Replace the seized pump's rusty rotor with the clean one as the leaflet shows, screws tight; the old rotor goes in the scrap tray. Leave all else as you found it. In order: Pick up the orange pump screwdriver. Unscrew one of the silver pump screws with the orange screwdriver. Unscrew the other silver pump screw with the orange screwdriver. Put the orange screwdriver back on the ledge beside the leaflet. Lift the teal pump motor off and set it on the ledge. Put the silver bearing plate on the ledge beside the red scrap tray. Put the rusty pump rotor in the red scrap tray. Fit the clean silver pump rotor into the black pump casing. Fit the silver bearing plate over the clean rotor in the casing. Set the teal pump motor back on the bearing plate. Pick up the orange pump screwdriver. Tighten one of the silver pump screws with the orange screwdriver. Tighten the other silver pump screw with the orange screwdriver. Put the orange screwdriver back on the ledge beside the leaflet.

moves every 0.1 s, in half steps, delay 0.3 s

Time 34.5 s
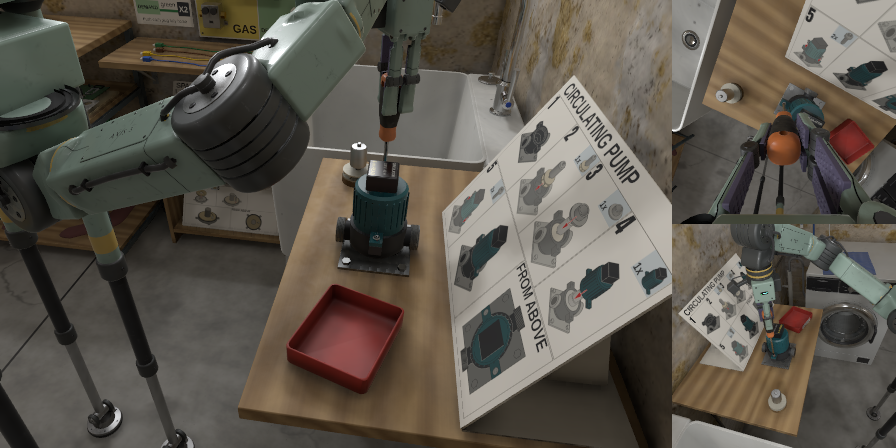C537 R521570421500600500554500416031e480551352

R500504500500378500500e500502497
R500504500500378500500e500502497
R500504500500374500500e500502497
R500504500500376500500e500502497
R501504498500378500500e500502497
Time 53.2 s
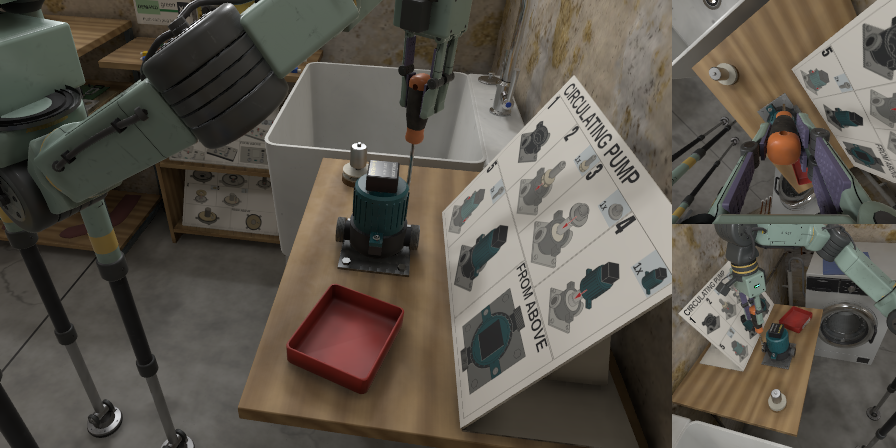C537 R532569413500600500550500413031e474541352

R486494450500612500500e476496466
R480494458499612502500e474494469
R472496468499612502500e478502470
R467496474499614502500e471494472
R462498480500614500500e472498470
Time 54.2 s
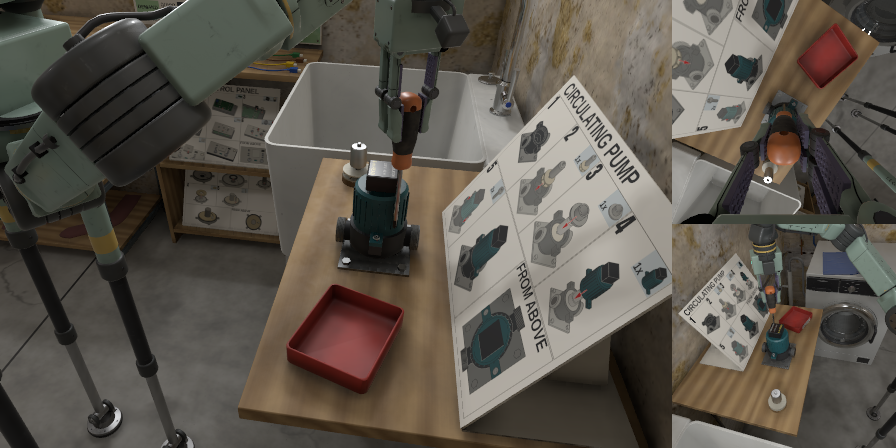C537 R520568394501600500400501490031e460541335

hold
R502500501500500500500
hold
hold
hold
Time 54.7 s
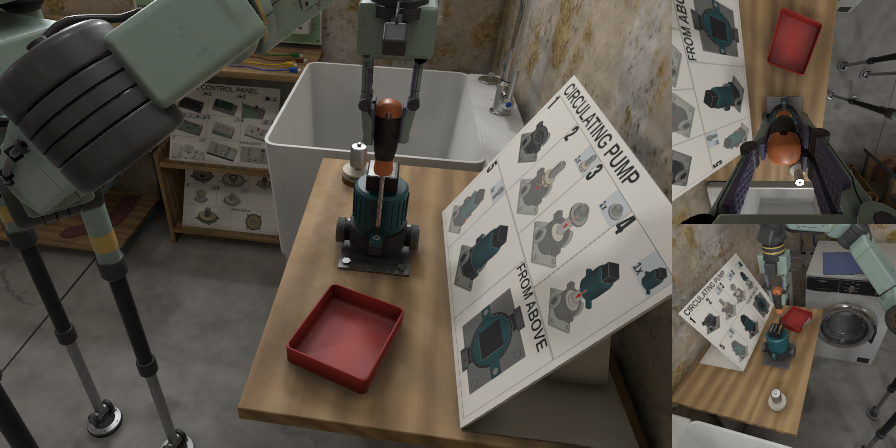C537 R517569393500600500401500513031e457539333

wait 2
R498504499
R500508497
R500512497
R500512500
R500508500
hold
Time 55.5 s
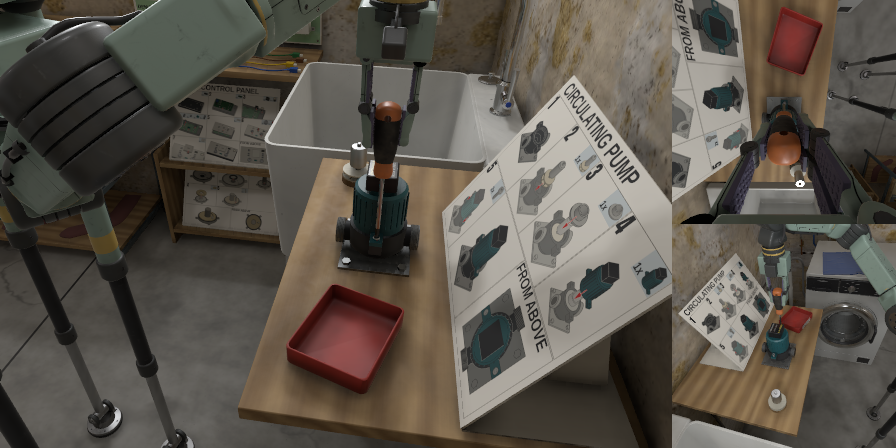C537 R517571393500600500401500513031e457540333

hold
R503504500500454500500
R503504500500404500500
R503504500500378500500e538554494
R502504501502380501500
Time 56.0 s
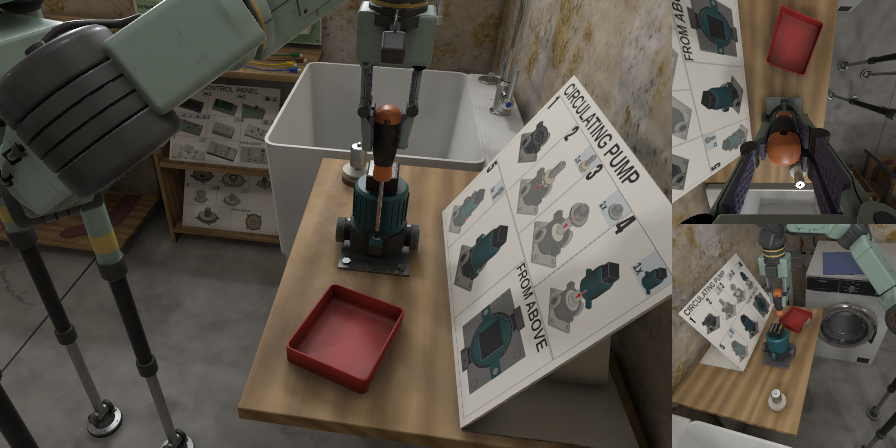C537 R517571393500600500400500503031e458541332

R502504501503376500500e518528496
R502504501503376500500e505512497
R502504501501376498500e502506497
R500504503500378500500e501504498
R502504501502378501500e501504498
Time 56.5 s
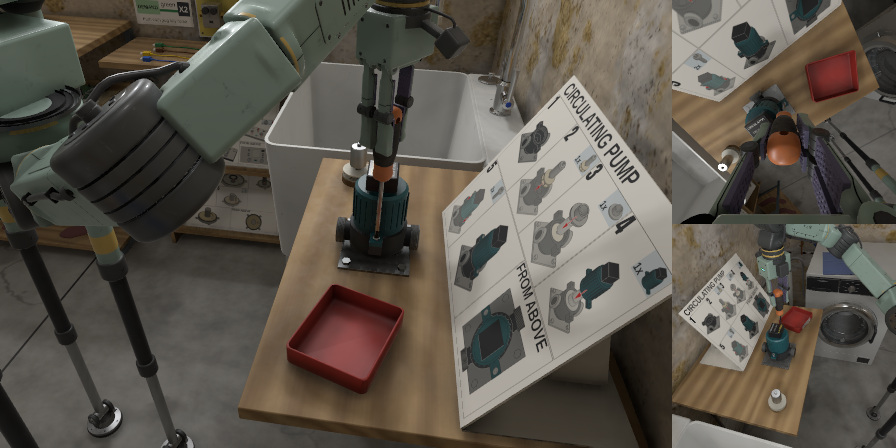C537 R517571393500600500450500413031e464549332

R500504500502376501500e497500498
R500504500502378501500e498504496
R500504500500376500500e501506498
R500504500500376500500e498500499
R500504500500376500500e500502497
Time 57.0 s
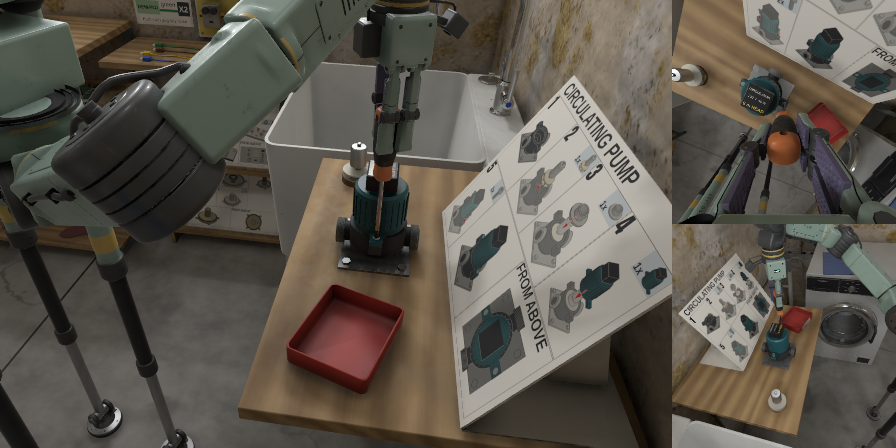C537 R517571393500600500562500421031e464549332

R500504500500378500500e500502497
R500504500500378500500e498502499
R501504498500380500500e501506498
R501504498500380500500e500502497
R501504498500378500500e497498498
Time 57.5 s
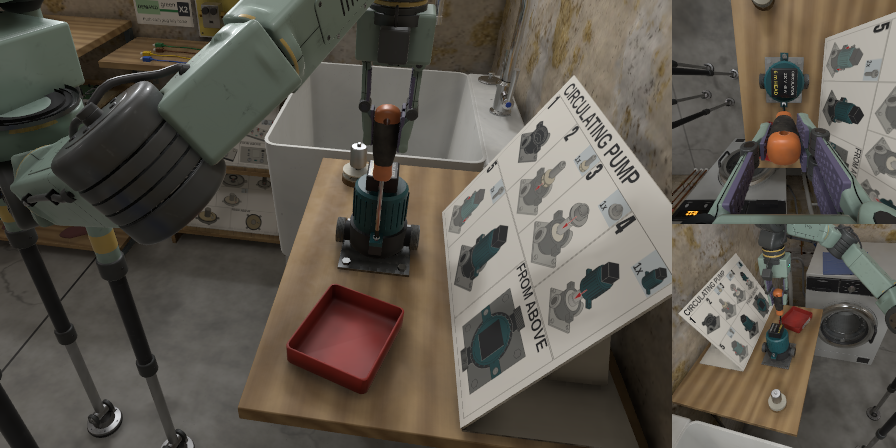C537 R517571393500600500598500519031e464549332

R501504498500378500500e498500499
R503504500500378500500e498500499
R503504500500386500500e503506500
R502504501501428498500
R503504500501472498500
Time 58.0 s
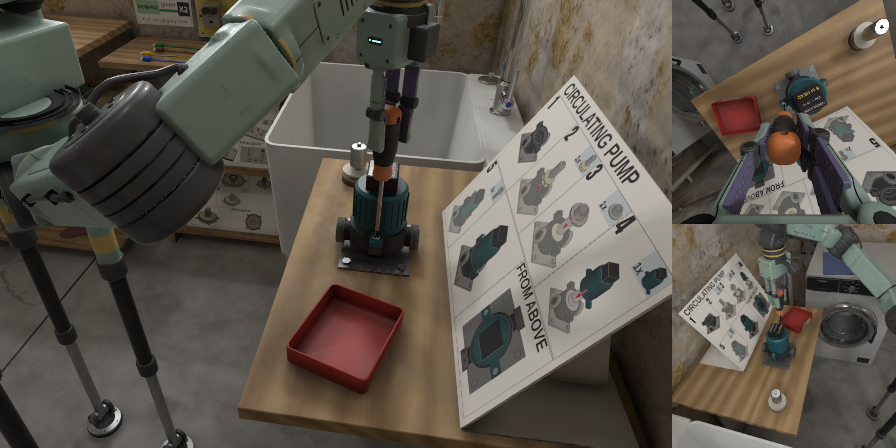C537 R517571393499600500539500592031e464549332

hold
hold
R500498500
R500490500501508498500
R500490500501548498500
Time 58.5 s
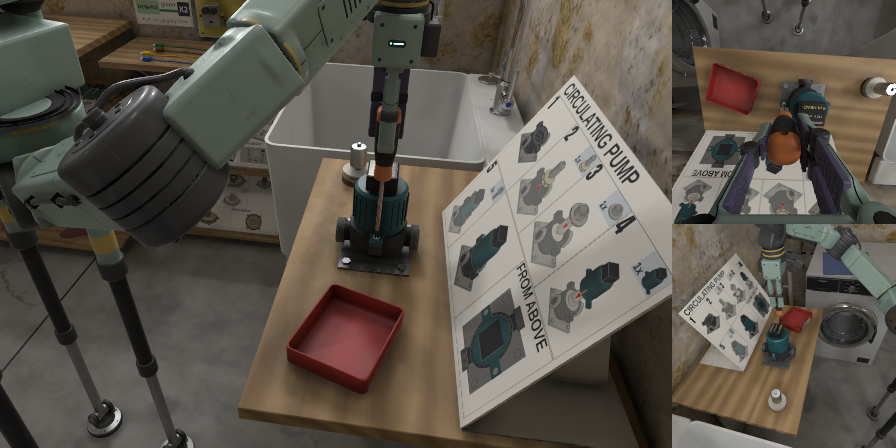C537 R517571393499600500508500600031e465551332

R497494500500592500500
R497498500500616500500
R499498502500618500500
R502498501500622500500e481472505
R502500501500620500500e499494502
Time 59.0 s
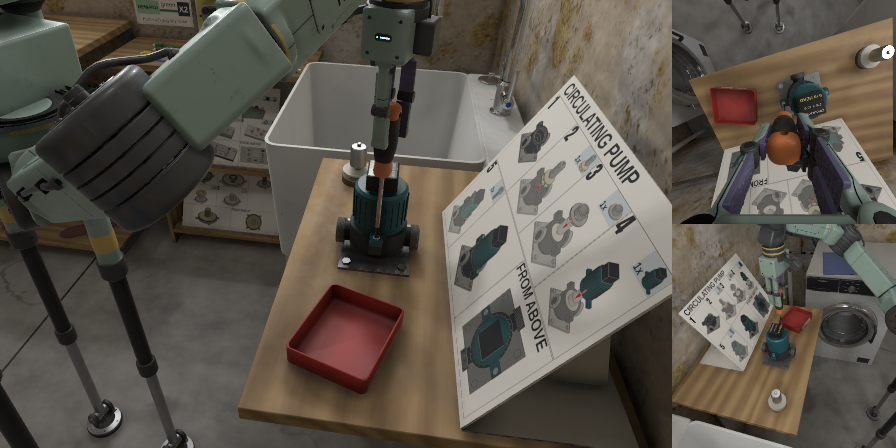C537 R517570393500600500558500581031e461544332

R502500501500622500500e503504500
R502500501500622500500e500498500
R502500501500620500500e502502501
R501500498500622500500e499496502
R501500498500620500500e496494502
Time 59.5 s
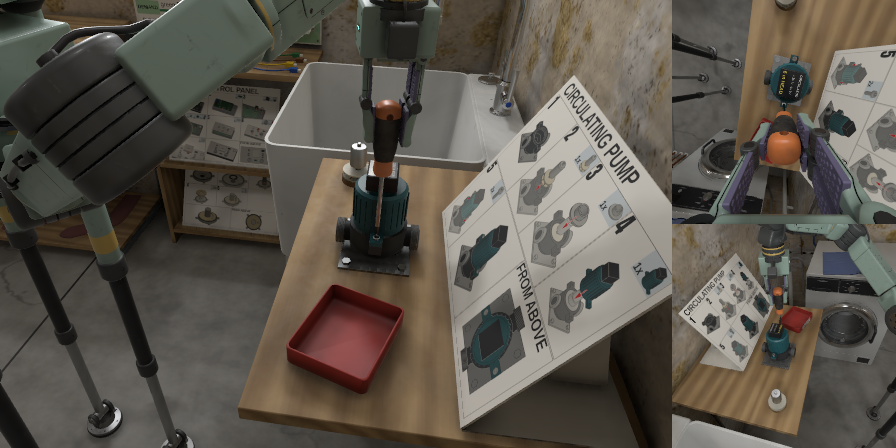C537 R517570394500600500599500487031e459541333

R501498498500620500500e502498501
R500500500500622500500e504504501
R501500498500622500500e502500501
R501500498500620500500e502500501
R501498498500620500500e503502500
